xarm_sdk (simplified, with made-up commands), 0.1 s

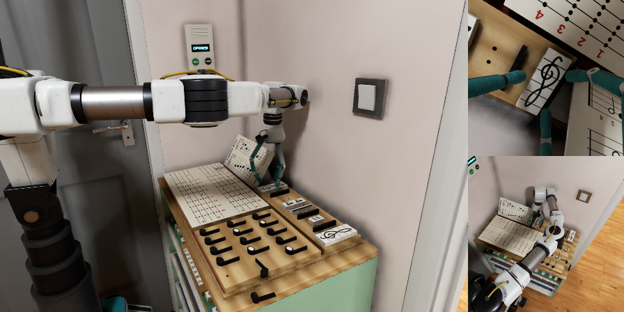R 699 -67 841, -1 5 -100, -5 100 5, 59, tips 0 -36 199, 31 18 199, -31 18 199. Base. Camera 280 -841 1249, 33 88 -34, 93 -37 -5
arm.set_servo_cartesian([699.1, -67.1, 840.9, 177.3, -0.5, -176.8])
arm.set_gripper_position(286)
arm.move_thumb(0.0, -36.1, 199.4)
arm.move_index(30.9, 17.8, 199.4)
arm.move_middle(-30.9, 17.8, 199.3)
base.move(0.0, 0.0, 0.0)

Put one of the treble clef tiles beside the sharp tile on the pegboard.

arm.set_servo_cartesian([702.6, -58.8, 838.5, 177.3, -0.3, -176.8])
arm.set_gripper_position(287)
arm.move_thumb(0.0, -36.2, 199.4)
arm.move_index(31.1, 17.9, 199.4)
arm.move_middle(-31.0, 17.8, 199.2)
base.move(0.1, 0.0, 0.0)
